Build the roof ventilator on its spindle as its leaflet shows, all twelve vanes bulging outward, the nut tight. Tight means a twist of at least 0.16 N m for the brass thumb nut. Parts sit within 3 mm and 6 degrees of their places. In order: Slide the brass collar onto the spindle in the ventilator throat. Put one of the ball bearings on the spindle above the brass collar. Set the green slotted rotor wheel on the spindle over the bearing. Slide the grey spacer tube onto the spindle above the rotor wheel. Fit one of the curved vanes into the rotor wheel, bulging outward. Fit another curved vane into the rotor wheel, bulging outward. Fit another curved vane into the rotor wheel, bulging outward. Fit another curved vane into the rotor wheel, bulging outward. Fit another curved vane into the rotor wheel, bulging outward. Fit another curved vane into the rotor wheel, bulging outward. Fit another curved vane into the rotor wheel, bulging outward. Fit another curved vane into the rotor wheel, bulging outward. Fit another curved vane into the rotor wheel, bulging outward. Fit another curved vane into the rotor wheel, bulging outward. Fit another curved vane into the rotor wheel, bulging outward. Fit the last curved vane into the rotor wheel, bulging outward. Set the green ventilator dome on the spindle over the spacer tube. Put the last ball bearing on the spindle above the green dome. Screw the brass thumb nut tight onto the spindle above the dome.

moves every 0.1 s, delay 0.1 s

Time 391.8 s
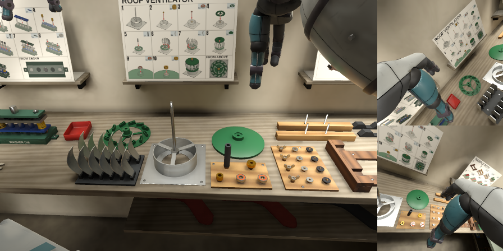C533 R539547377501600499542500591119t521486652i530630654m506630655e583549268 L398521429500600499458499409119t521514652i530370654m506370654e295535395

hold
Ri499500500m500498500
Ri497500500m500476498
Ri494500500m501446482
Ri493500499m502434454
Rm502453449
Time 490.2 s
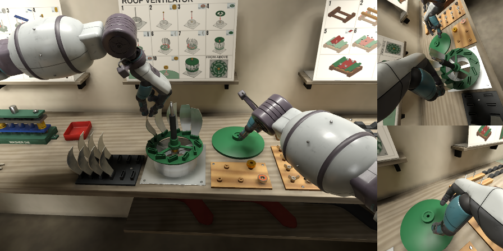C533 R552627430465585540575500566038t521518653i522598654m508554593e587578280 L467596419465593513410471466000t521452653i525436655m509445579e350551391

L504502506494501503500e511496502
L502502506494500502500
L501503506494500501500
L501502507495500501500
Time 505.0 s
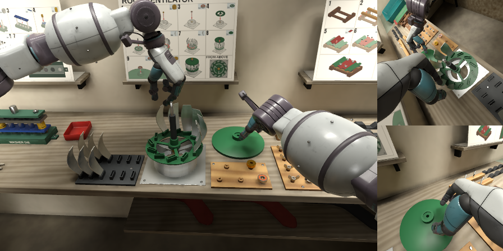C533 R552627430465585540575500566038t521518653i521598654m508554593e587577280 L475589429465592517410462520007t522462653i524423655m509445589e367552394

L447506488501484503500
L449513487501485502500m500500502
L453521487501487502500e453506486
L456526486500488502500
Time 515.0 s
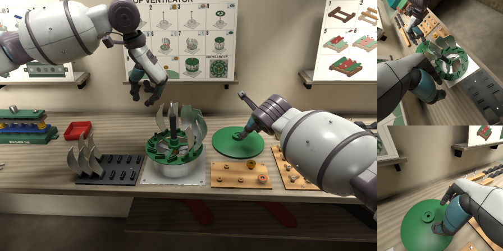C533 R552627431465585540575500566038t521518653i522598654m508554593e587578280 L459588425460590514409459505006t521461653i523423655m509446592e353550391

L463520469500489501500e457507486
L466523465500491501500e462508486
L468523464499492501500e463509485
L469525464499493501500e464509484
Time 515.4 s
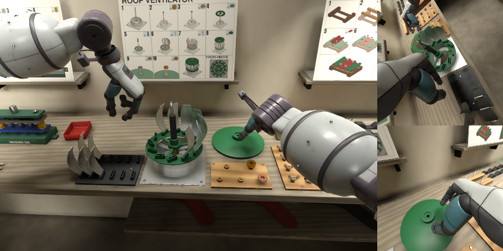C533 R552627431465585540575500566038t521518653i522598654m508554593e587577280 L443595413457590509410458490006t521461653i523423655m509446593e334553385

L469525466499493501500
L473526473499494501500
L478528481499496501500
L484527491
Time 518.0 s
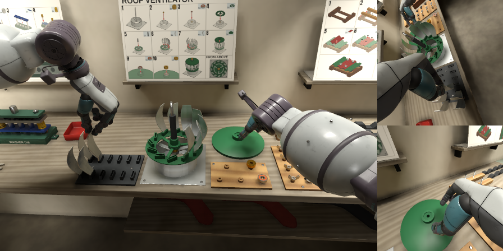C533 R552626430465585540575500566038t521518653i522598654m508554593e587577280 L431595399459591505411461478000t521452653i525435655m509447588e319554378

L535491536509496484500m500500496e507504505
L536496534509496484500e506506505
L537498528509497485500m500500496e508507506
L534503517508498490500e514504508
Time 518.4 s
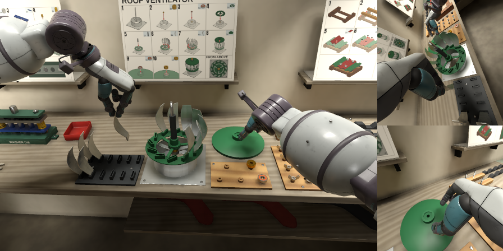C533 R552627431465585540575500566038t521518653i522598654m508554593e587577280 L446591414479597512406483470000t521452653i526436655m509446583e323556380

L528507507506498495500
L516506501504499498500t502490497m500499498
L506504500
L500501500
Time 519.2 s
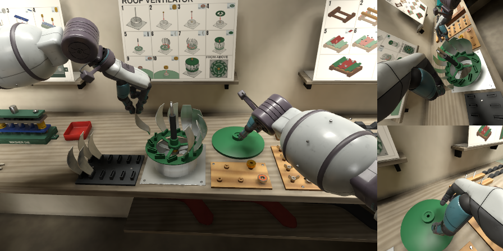C533 R552627430465585540575500566038t521518653i522598654m508554593e587577280 L457592418487597520406495466000t522452653i526436655m509445579e328557383

L506502501499499500500
L505502501
L505502501
L506502501500499501500
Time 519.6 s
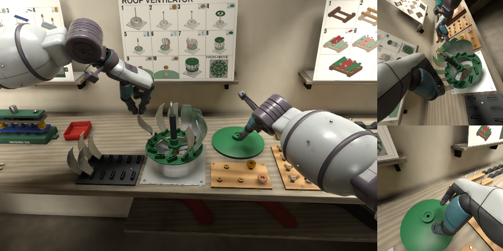C533 R552627430465585540575500566038t521518653i522598654m508554593e587577280 L460593419487597519406494465000t522452653i526436655m509444579e330557384

L506502500
L505503500
L502505500
L502504500500500501500
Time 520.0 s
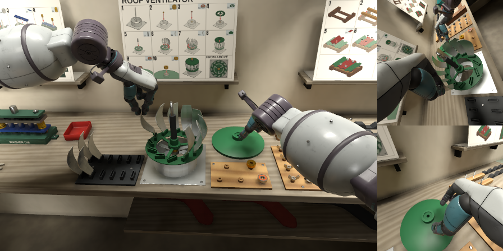C533 R552627430465585540575500566038t521518653i522598654m508554593e587577280 L462594419486597519407493465000t522452653i526436655m509444579e333557385

L505502499499500504500
L507500499499500506500
L508500499499500507500
L507499500499500507500
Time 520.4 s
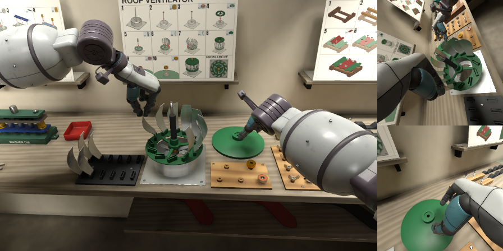C533 R552627430465585540575500566038t521518653i522598654m508554593e587577280 L463595418481597518407489465000t522452653i526436655m509444579e337556387

L507499500499501506500
L507499500500501506500
L507500500499500506500
L508499500499500506500
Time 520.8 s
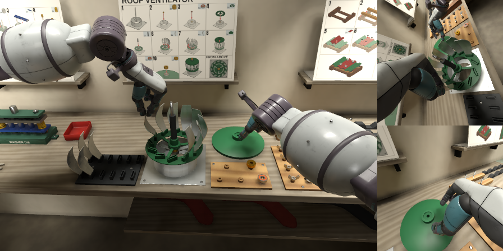C533 R552627431465585540575500566038t521518653i522598654m508554593e587577280 L466595418473595517408480466000t522452653i526436655m509444579e344554389

Re500500501 L506500503497500506500e517491504
L506501505495500505500
L504501506494500504500
L504502506494500503500
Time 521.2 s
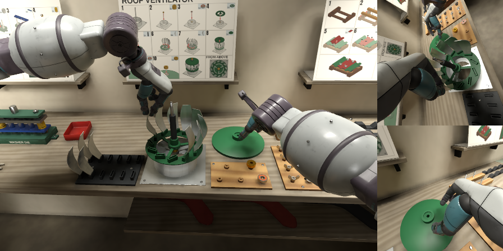C533 R552627430465585540575500566038t521518653i521598654m508554593e587577280 L468595419465593513410471467000t522452653i526436655m509444579e351551391

L502502507494500502500t503489497i501509497
L501502506494500501500
L501503506495500501500
L501503506495500501500
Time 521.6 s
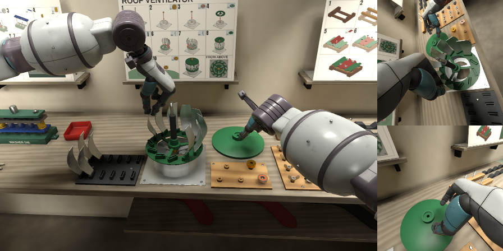C533 R552627431465585540575500566038t521518653i522598654m508554593e587577280 L469596421462592505411465470000t522452653i526436655m509444579e356551392

L501504506496500501500
L501503505496500501500
L500502503
hold
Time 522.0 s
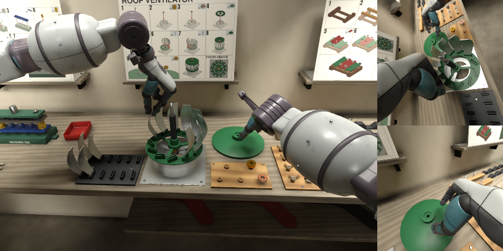C533 R552627430465585540575500566038t521518653i522598654m508554593e587577280 L469597424461592499412462472000t522452653i525436655m509444579e358553393

hold
L501500500500501500500
L504501504500508500500
L507502508500515500500
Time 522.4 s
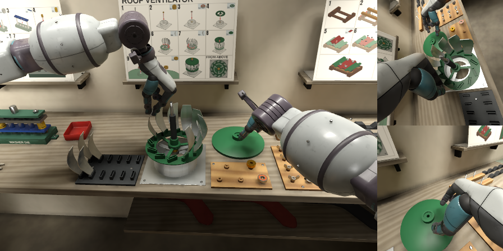C533 R552627430465585540575500566038t521518653i522598654m508554593e587577280 L469597424461592499412462473000t522452653i525436655m509444579e359553393

L508502509500518500500e509502502
L509502509500518500500
L510501507500519500500
L510501507500519500500
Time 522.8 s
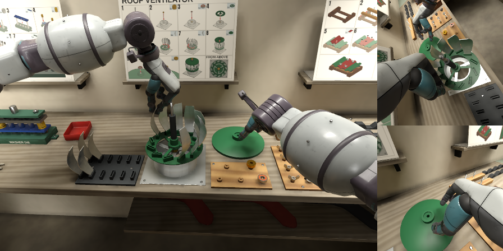C533 R552627431465585540575500566038t521518653i522598654m508554593e587577280 L472598427461592508408462494000t522452653i525436655m509444579e363554394

L510501506501519500500
L510501506501517500500
L507500503500511500500
hold
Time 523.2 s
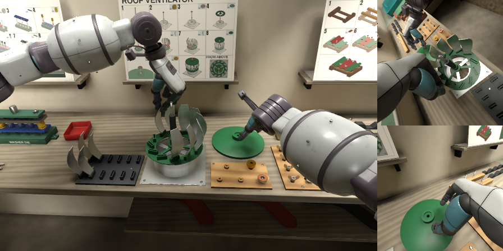C533 R552627431465585540575500566038t521518653i522598654m508554593e587577280 L477598430465592518409462518000t522452653i525436655m509444579e368556395

hold
hold
L502500501500503500500t501494498i500504499e503496500
L504500501500506500500t500501500i500499500
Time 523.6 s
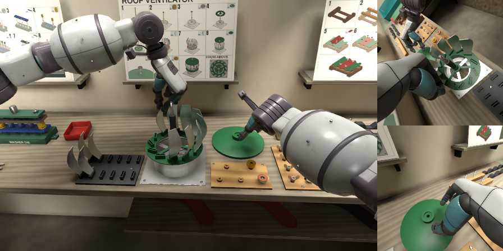C533 R552627430465585540575500566038t521518653i521598654m508554593e587577280 L477598431466592519410462522000t522452653i525436655m509444579e369557395

L503500501
hold
Lt501500500i500497501
hold
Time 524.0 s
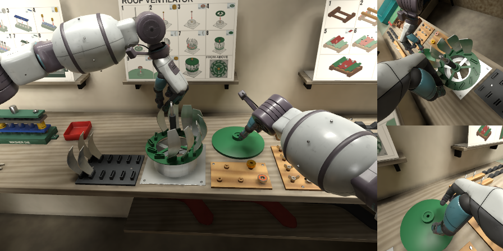C533 R552627430465585540575500566038t521518653i522598654m508554593e587577280 L479598431467592521411462527000t522455654i526437655m509444579e370556395

Lt501503499i499492501m500500501
L501498500t500508499i498487500m500501506
L503489498t499509500m500502509
L503478496t499505500m500502509
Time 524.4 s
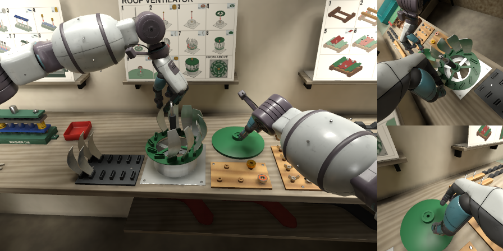C533 R552627430465585540575500566038t521518653i522598654m508554593e587577280 L479598431467592521411462526000t522458653i525430656m509445580e371556395

L493473494500496501500i499497499m500500504
L479477493501492501500t500498500m500500503
L462486492501488501500t500498500m500500503e465490494
L452496492500485502500t500498500m500500503e456495492
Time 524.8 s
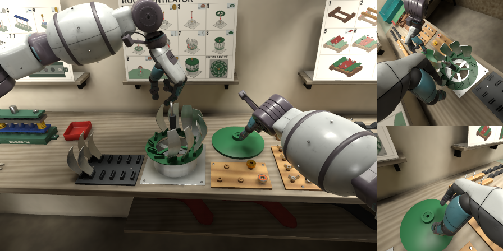C533 R552627430465585540575500566038t521518653i521598654m508554593e587577280 L476589429465591520411461521008t521463653i523423655m509446589e368552394

L448504492500484502500m500499502e452499490
Re500504500 L449509491500485502500m500499502e452504488
L452513490500487502500e453506487
L453519489500489502500e455510486
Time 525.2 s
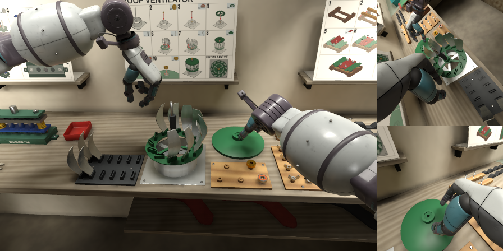C533 R552626431465585540575500566038t521518653i522598654m508554593e587577280 L455589425459590513409459502006t521461653i523423655m509446592e349551390

L455522489500491501500e455511484
L455526488500491501500
L456526488500491501500
L458527489500492501500
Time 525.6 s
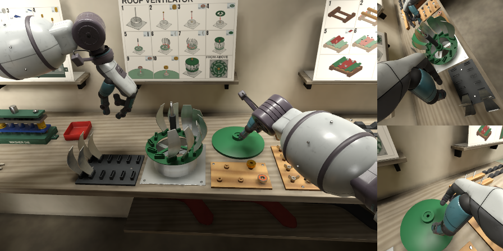C533 R552627430465585540575500566038t521518653i521598654m508554593e587578280 L436598420457590507410457488006t521461653i523423655m509446593e330556384

L465528492499494501500
L474529495499496501500e476509486
L483526498
L490521499
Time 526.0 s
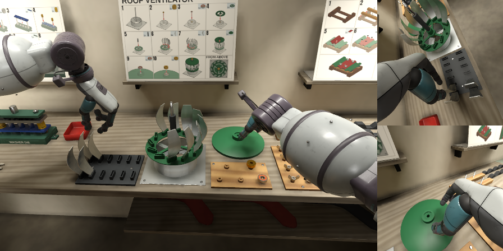C533 R552627430465585540575500566038t521518653i521598654m508554593e587578280 L421609417455589503412456480006t521461653i523423655m509446593e316561377

L495513500
hold
hold
hold
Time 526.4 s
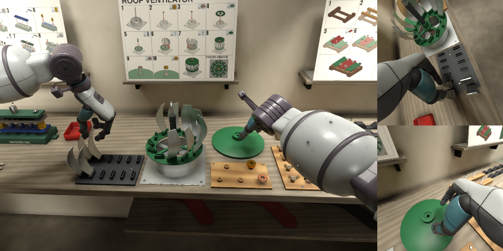C533 R552627431465585540575500566038t521518653i522598654m508554593e587578280 L418615416455589503412456480006t521461653i523423655m509446593e313563375

hold
Lt500499500i500501500
Lt500495500i501504500
hold
Lt500496500i501504500
Lt500496500i500504500
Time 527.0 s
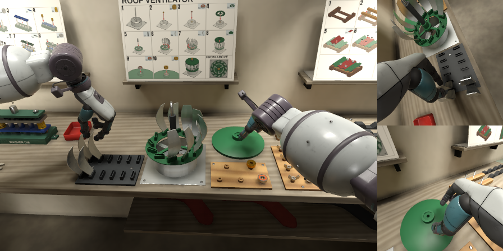C533 R552627430465585540575500566038t521518653i522598654m508554593e587578280 L418615416455589503412456480000t522457653i524426655m509446593e314563375

Lt500496500i500504500
Lt500496500i500504500
Lt500496500i501505500
L500498500t500496500i501505500
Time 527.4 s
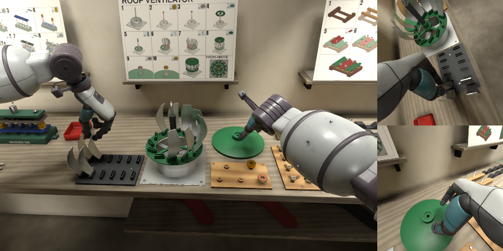C533 R552627430465585540575500566038t521518653i522598654m508554593e587578280 L418615416455589503412456480000t522452653i524431655m509446593e314563375

L501486500t500499499i500502499
L502472500t500495498i500505498m500500498
L507457500501500499500t500491496i501508496m500501496
L513451500502499498500t501490497i502509497e512481505
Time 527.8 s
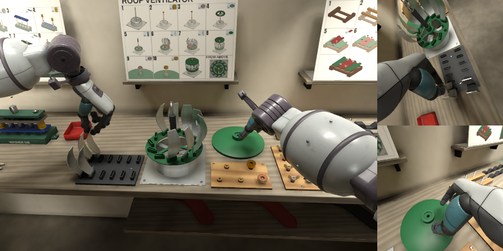C533 R552627431465585540575500566038t521518653i522598654m508554593e587578280 L419607416455589503412456480000t522451653i525433655m509446592e314562375

L527458501504498493500m500500496e514484507
L539472502506497488500m500500496e511491506
L546484503507496484500m500500496
L546491503508496483500m500500496
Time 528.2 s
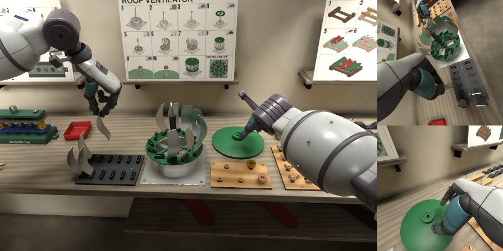C533 R552627430465585540575500566038t521518653i522598654m508554593e587578280 L432592417466594507408469475000t522450653i525433655m509446587e319556378

L547497503508496484500
L546499502509497486500m500500496e513504508
L540504500507498490500e514502508
L530507498506499495500m500499497e514501508
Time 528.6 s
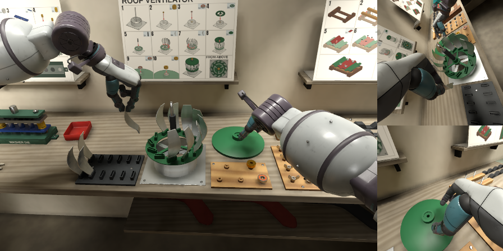C533 R552627431465585540575500566038t521518653i521598654m508554593e587578280 L451590418485597517406491468000t522450653i525433655m509446582e324557381

L516506499e509501505
L506503499
Lm500499498
L499500500500500499500
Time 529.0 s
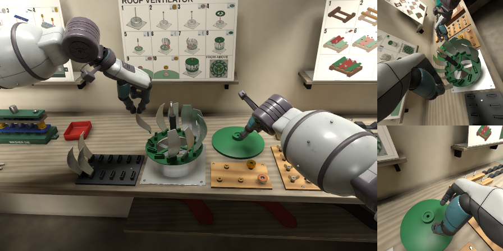C533 R552627431465585540575500566038t521518653i522598654m508554593e587578280 L458592418487597520406494466000t522450653i525433655m509445580e329557383

L500500500
L503501500
L505502501
L505503501500501501500
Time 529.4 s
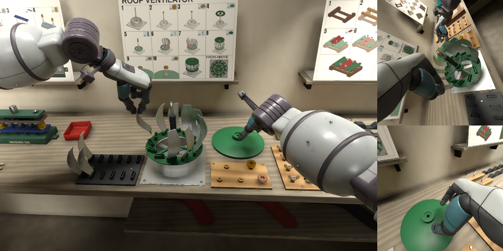C533 R552627430465585540575500566038t521518653i522598654m508554593e587578280 L458592418487597520406495466000t522450653i525433655m509444578e329557383

L505503501
L506503501
L506503501500500501500
L505503501
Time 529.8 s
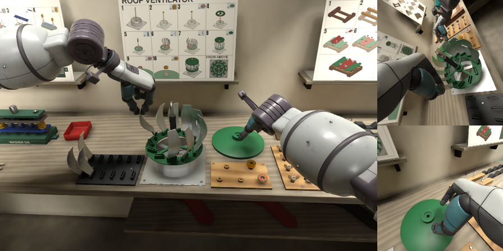C533 R552627430465585540575500566038t521518653i522598654m508554593e587578280 L460594419487597520406494467000t522450653i525433655m509444578e331557384

L503504500
L502505500
L503504499500501503500
L505501499500501505500
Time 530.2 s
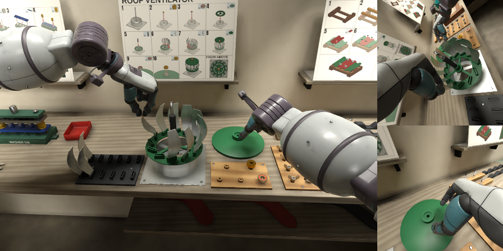C533 R552627430465585540575500566038t521518653i522598654m508554593e587578280 L462595419485597520406493467000t522450653i525433655m509444578e333558385

L508500499500500506500
L508499500500500507500
L507499500499500507500
L507498500499500506500t502492497
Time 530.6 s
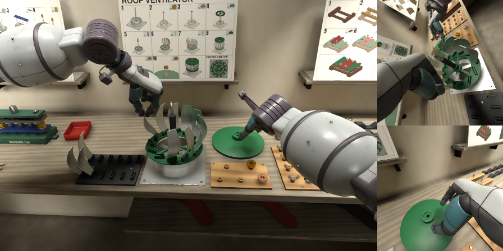C533 R552627430465585540575500566038t521518653i522598654m508554593e587578280 L464595418477595520407484468000t522450653i525433655m509444578e339556388

L507499500499500506500
L507499500499500507500
L507500501498500506500
L506500503497500505500e515492503
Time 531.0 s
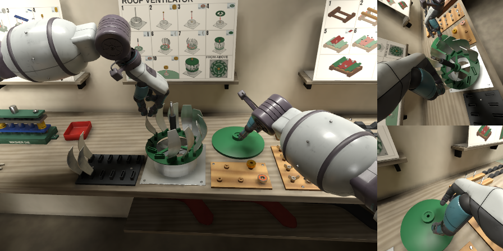C533 R552627430465585540575500566038t521518653i522598654m508554593e587578280 L466595418468593518409475468000t522450652i526433655m509444578e346553390

L505501505495500504500
L504501506494500504500
L504501506494500503500
L502502506494500502500
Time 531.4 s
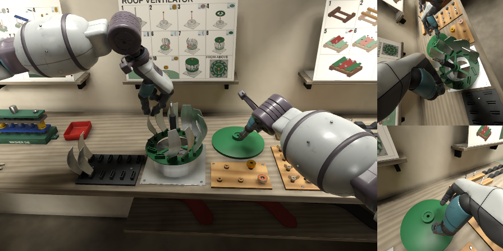C533 R552627431465585540575500566038t521518653i522598654m508554593e587578280 L468595420463592512410467471000t522450652i526433655m509444578e353551391

L501502506494500501500
L501503506495500501500
L501503507496500501500
L501504506496500501500
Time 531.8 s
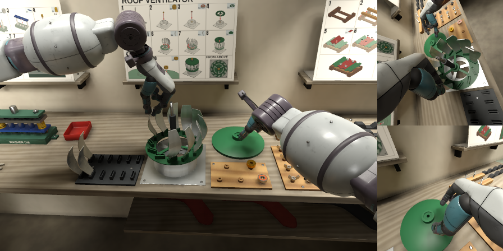C533 R552627431465585540575500566038t521518653i522598654m508554593e587578280 L469596422461592504411463473000t522450652i526433655m509444578e356552392

L500503504497500501500
L500501502
hold
hold
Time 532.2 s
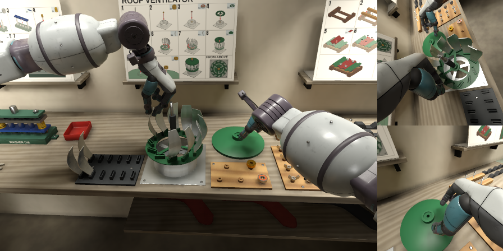C533 R552627431465585540575500566038t521518653i522598654m508554593e587578280 L469597424460592501411462475000t522450652i526433655m509444578e358553393

hold
hold
L503501504500507500500
L506502508500515500500
L509503509500518500500e509502502
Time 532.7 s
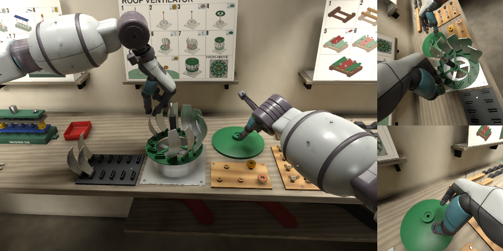C533 R552627430465585540575500566038t521518653i522598654m508554593e587578280 L469597424460592503410462478000t522450652i526433655m509444578e359553393

L509503509500518500500
L509501508500518500500
L509501507500519500500
L510500507500519500500
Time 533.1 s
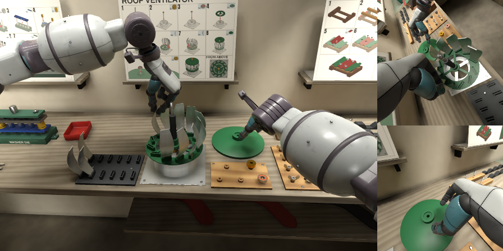C533 R552627430465585540575500566038t521518653i521598654m508554593e587578280 L473598428462592513408462502000t522450652i526433655m509444578e363555394

L509500506500517500500
L506500504500510500500
L503500501500504500500
hold
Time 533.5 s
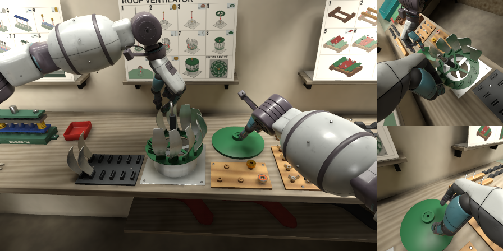C533 R552627431465585540575500566038t521518653i522598654m508554593e587578280 L477598431466592520410462522000t522450652i526433655m509444578e368556395

hold
L501500501500503500500t502494498i501507497
L503500502500505500500t501498499i500502499
L503500501500504500500t500501500i500499500
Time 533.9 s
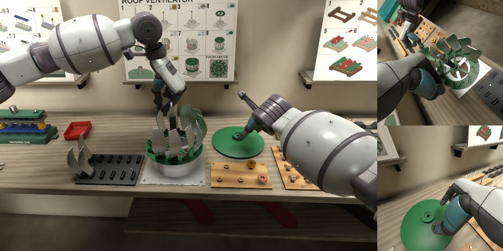C533 R552627430465585540575500566038t521518653i521598654m508554593e587578280 L477598431467592521411462525000t522450652i526433655m509444578e368557395

hold
Li500499500
Lt500501500i500499500
Lt500503500i500497500
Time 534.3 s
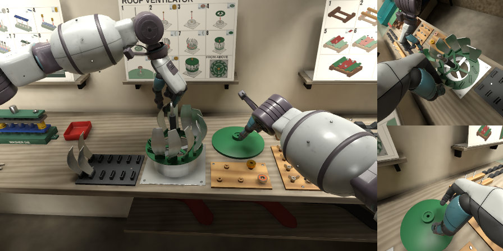C533 R552627430465585540575500566038t521518653i522598654m508554593e587578280 L478598431467592522412462528000t522452653i525431655m509444578e369557395

L500499500t500508500i499492500m500501504
L503488499m500502508e503490499
L503476496500499500500t499505500i498495500m500502509
L490471493500495501500m500501509
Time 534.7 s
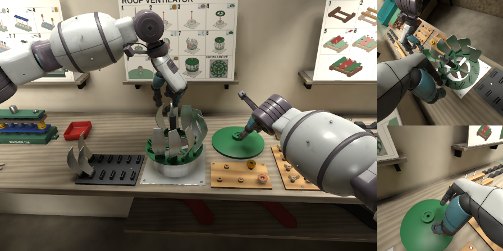C533 R552627431465585540575500566038t521518653i522598654m508554593e587578280 L478595431467592522412462528003t522459653i525424655m509446584e370556395

L473478491500490502500m500499506
L456488491501485502500t500501501m500500503
L447498490500482502500m500499502e450498490
L446506487500483502500e448501488
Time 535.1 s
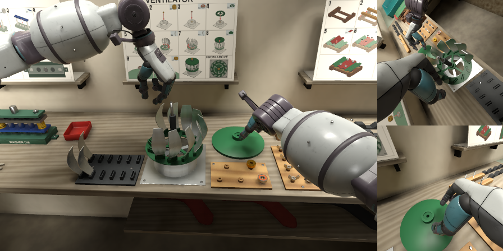C533 R552627430465585540575500566038t521518653i521598654m508554593e587578280 L466587427462591518409460513005t521460653i524423655m509446591e362551393

L449510481500485501500e449503486
L454516474500488501500e452506485
L458520470499490501500e454510484
L460522467499492502500e458509483
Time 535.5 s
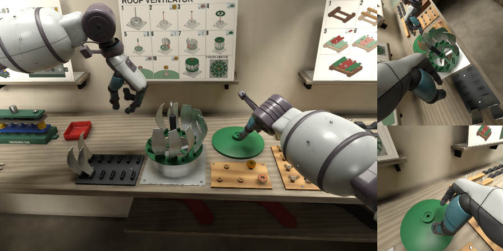C533 R552627430465585540575500566038t521518653i522598654m508554593e587578280 L445592418458590510409458494006t521461653i524423655m509445592e340552387

L461523466499493502500e458509481
L462522466500493501500
L462524467499492501500
L466526473499494501500
